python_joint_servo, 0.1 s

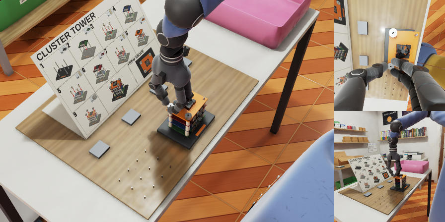R joints 126 20 -113 127 -62 20 -5, 562 8 140, 1 1 -100, -94 -35 -2, 5, tips 0 -14 177, 15 13 179, -15 14 179. Torso joints 555. Camera -79 463 1088, 51 -35 -78, -57 -82 0
arm.servo_j([2.194, 0.347, -1.966, 2.211, -1.086, 0.351, -0.091])
arm.gripper.move(0.005)
arm.move_thumb(0.000, -0.014, 0.177)
arm.move_index(0.015, 0.013, 0.179)
arm.move_middle(-0.015, 0.014, 0.179)
torso.move(0.555)

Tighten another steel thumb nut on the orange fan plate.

arm.servo_j([2.177, 0.350, -1.949, 2.212, -1.112, 0.343, 0.343])
arm.gripper.move(0.003)
arm.move_thumb(0.000, -0.013, 0.176)
arm.move_index(0.015, 0.015, 0.179)
arm.move_middle(-0.015, 0.011, 0.178)
